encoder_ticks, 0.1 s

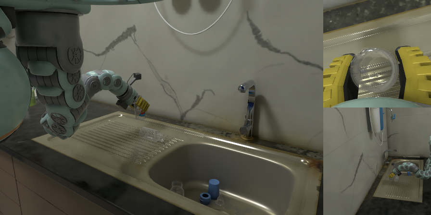R joints -18 9 -27 29 -67 -27 -4, 691 120 300, 74 -9 -66, -12 -99 1, 43. Torso joints 587. Camera -72 -527 580, 79 55 -28, 58 -82 1
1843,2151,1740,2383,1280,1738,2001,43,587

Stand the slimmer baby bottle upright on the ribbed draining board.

1817,2157,1724,2370,1262,1726,2021,39,587
